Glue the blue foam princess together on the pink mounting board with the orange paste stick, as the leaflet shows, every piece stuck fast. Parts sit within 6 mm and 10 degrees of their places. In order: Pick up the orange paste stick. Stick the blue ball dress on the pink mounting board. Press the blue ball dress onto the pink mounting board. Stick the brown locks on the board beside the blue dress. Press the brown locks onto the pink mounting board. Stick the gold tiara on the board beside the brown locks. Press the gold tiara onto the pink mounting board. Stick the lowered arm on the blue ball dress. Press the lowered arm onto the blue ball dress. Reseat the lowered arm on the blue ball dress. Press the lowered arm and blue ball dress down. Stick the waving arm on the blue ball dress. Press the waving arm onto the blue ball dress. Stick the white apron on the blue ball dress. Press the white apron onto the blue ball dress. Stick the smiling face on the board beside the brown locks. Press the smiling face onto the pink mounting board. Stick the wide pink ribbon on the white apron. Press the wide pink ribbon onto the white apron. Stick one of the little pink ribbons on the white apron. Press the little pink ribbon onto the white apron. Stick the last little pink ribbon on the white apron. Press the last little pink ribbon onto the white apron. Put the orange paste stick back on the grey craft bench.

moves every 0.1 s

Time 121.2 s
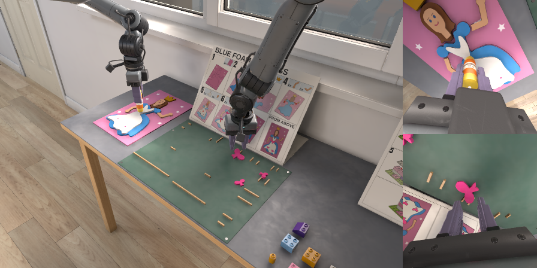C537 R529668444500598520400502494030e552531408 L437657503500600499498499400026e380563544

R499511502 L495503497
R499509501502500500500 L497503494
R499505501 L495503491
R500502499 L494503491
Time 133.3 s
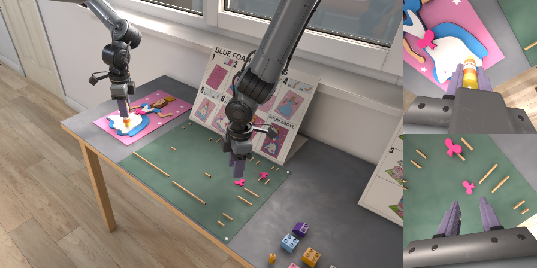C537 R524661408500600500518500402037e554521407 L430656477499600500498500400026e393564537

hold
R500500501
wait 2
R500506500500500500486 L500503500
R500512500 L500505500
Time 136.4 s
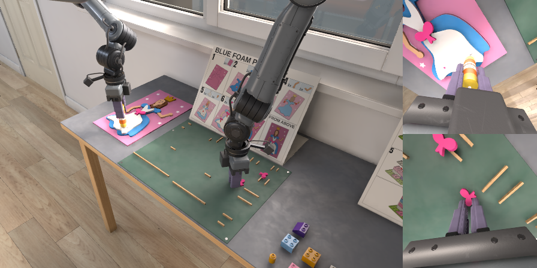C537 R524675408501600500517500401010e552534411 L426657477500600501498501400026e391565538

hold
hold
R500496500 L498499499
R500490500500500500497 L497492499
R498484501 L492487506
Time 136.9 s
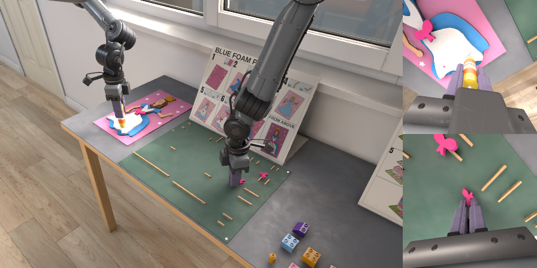C537 R524673407501600500517500401007e553532411 L425656476500600500498500400026e390565538

R495478504500500501500 L483487516e487488517
R485481512500504501500 L472491526e473484524
R471490522500510500500 L462495535e457481529
R458498530500514500500 L455497540
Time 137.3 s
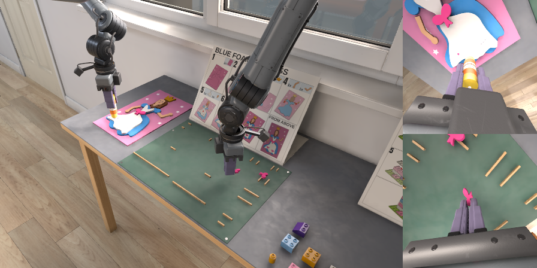C537 R517665412500600500510500400006e553528410 L414651487500600500498500400026e379558548

R452501536500516501500e498525515 L454497541
R451501536500516500509 L456497540
R452501537500516500500 L457497540e425476508
R451501536500516500500 L457497538499500500500e419480496
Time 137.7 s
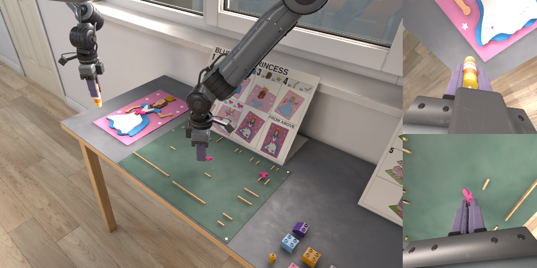C537 R496665428500600500485500401006e552540417 L395650505500600500498500400026e349548557

R450502537500516500500 L457497536e425480488
R451501536500516500500 L466497530
R452500536500517500500 L478498521
R453501536500517500500 L489500512
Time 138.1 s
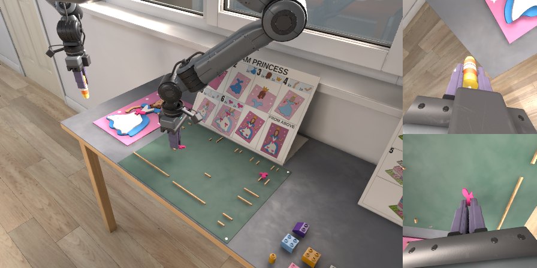C537 R474666444500600500461500408007e545557426 L380649518500600499498499400026e324539553

R452501536500517500500 L495500505
R451501536500516500500 L499500501
R451501536500516500500
R451501536499517500500
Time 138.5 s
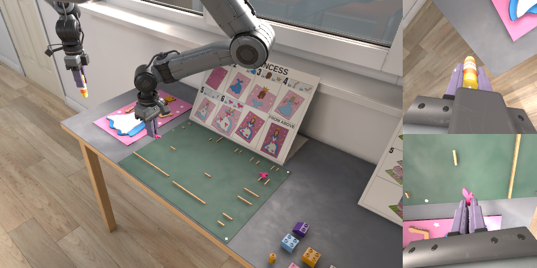C537 R456666459500600501442501418007e527576429 L379649519500600499498499400026e323538552

R451501536499517500500
R453501535500516500500
R456500534501515500500
R464500528501512500500
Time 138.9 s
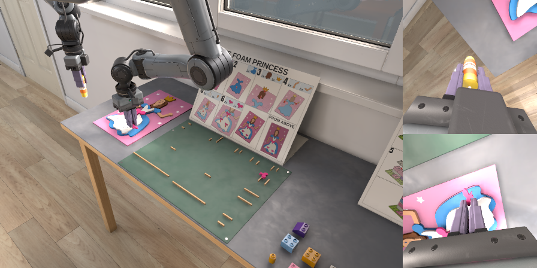C537 R432667476500600500422500438007e502590430 L379649519500600499498499400026e323538552

R475500519500508500500
R487500511500505500500
hold
hold
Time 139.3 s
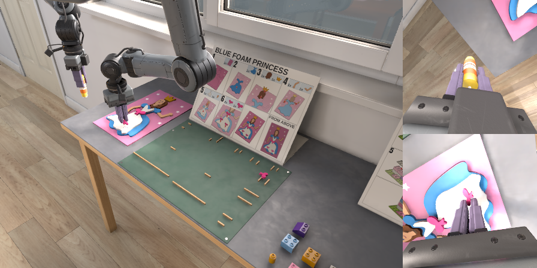C537 R425667482500600500417500445007e494592433 L379649519500600499498499400026e323538552

R500500500
hold
R499502500
R498507501500499500500
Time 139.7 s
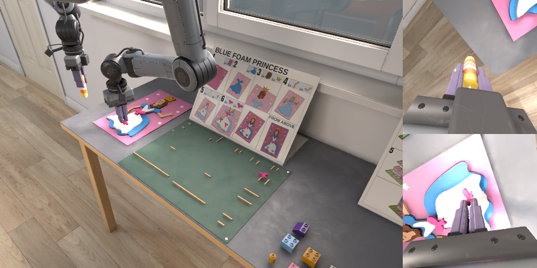C537 R425667482500600500417500444007e494592433 L379649519500600499498499400026e323538552

R498510501
R499509501e504499513
R500506500500500500514e504499510
R501503500e502499503
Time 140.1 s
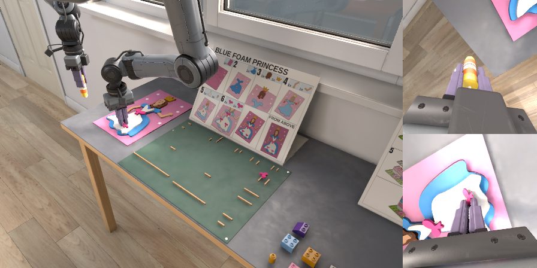C537 R425671482500600500417500444007e495592438 L379649519500600499498499400026e323538552

Re500500499
hold
hold
hold
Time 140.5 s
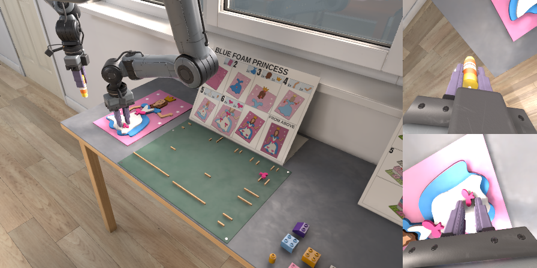C537 R425671482500600500417500444021e495592438 L379649519500600499498499400026e323538552

hold
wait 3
R500497500
R501492500
R507492498
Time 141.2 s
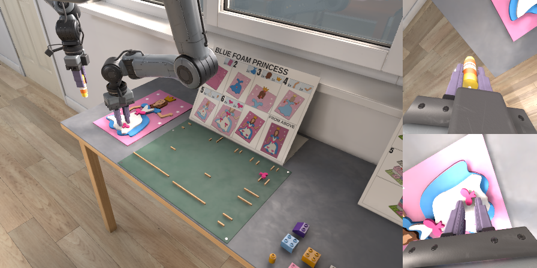C537 R425669482500600500417500444021e495592436 L379649519500600499498499400026e323538552

R515496495
R516502495
R510506497
R503506500
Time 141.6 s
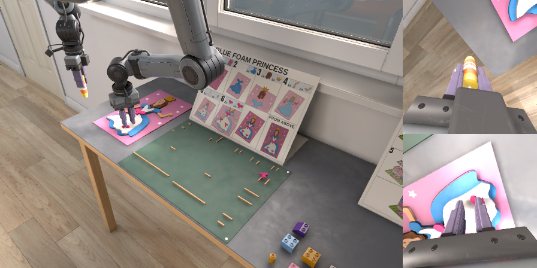C537 R430670480500600500417500444021e499591434 L379649519500600499498499400026e323538552

R500503500
hold
hold
R501495499 L506500496
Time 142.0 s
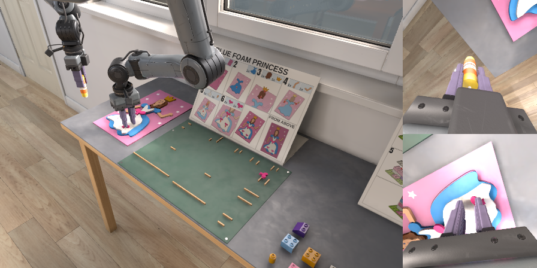C537 R430670480500600500417500444021e499591434 L379649519500600499498499400026e323538552

R505488497500501500517 L514501490
R520487490500505500500 L528501481
R535491482500510499500 L539502474
R548494476500514499500 L547503468e565527505
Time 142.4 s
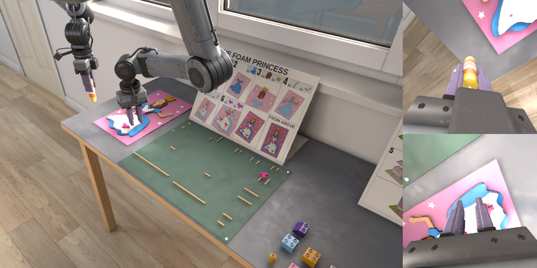C537 R441665474500600500412500453030e504588425 L392650510500600499498499400026e336546554

R553496474500516500500 L549503466501500501500
R555497473500517500500 L550502467
R555498473501517500500e548462478 L547503467
R554498472501516500500e547457482 L539506473
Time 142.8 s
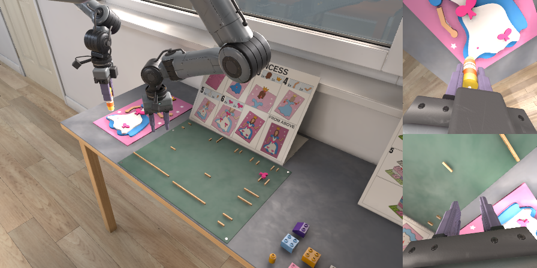C537 R465664462500600500403500476038e523574412 L413651495499600500498500400026e366558551

R555497473500516500500e540455481 L530509480
R554497473500516500500e534454483 L516512489
R554498473500516500500 L505513496
R554498474500517500500 L501509500
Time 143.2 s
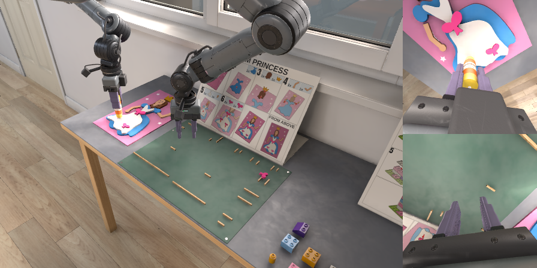C537 R489662450501600500400501501038e539554405 L419656491499600500498500400026e375563546

R554498473500517500500
R555498472500516500500
R555498473500516500500
R554497473500516500500
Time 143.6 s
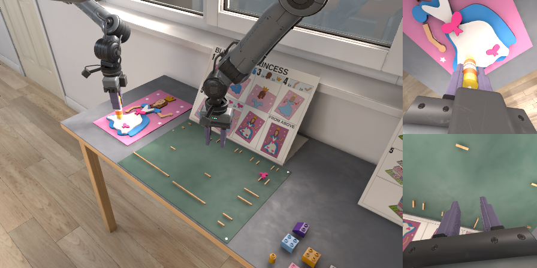C537 R513661438500600500404500526038e549534404 L420657491499600500498500400026e375563546

R555497473500516500500
R555497472500516500500
R554498472500516500500
R551498474500515500500
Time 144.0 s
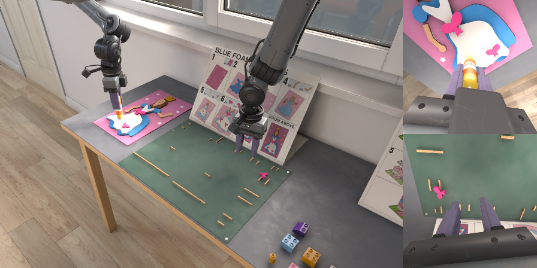C537 R537660426500600500413500549038e554520407 L420657491499600500498500400026e375563546

R547498477500514500500
R535498482500511500500
R521499489500507500500
R510500495
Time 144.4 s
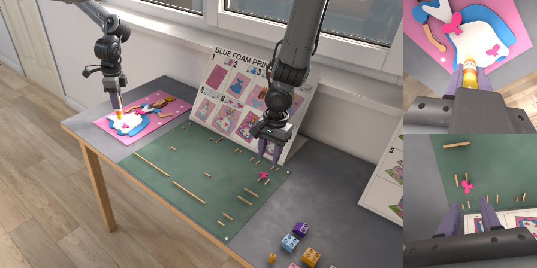C537 R550659420500600500421500561038e555515409 L420657491499600500498500400026e375563546

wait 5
R500500501
hold
hold
hold
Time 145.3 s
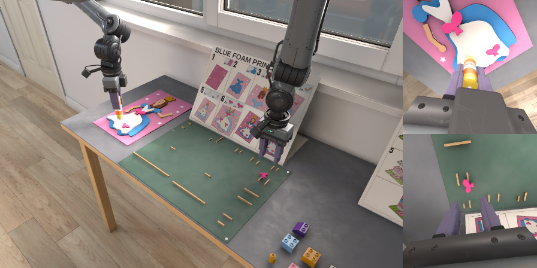C537 R551659420500600500421500561038e555515409 L420657491499600500498500400026e375563546

R500506500500502500486 L500502500
R500513499499505501500 L499504500
R500522498499508502500 L496503500
R501528498499510502500 L493503502
